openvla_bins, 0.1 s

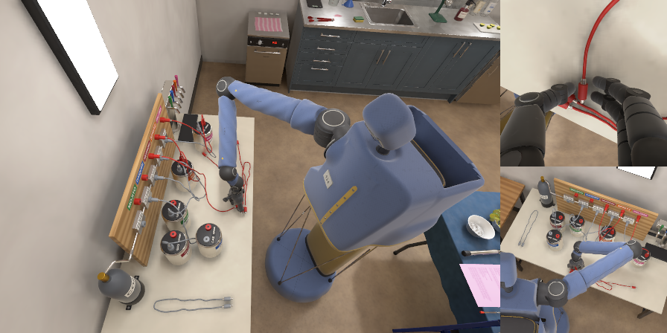R -84 237 1572, -4 57 82, -48 -73 48, 28, tips 0 -26 177, 15 25 178, -15 24 178. Base. Camera 1460, 6 -57 -82

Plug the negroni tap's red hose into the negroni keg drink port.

128 129 129 128 128 128 46 128 128 128 128 128 128 128 128 128 128 128 128
